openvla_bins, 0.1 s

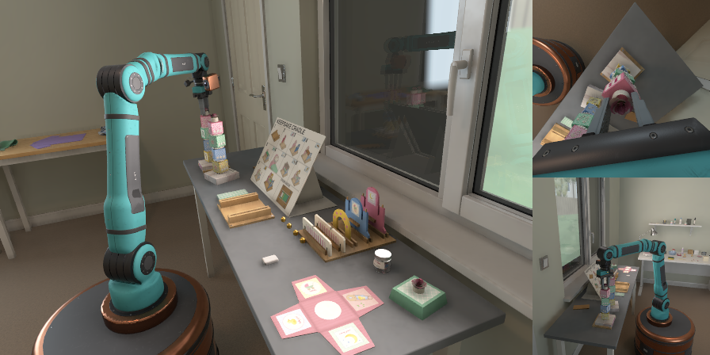R -296 -321 1676, 8 93 35, 26 -36 90, 36. Base. Camera 553, -7 -93 -35

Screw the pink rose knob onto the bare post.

128 128 128 131 168 143 57 128 128 128
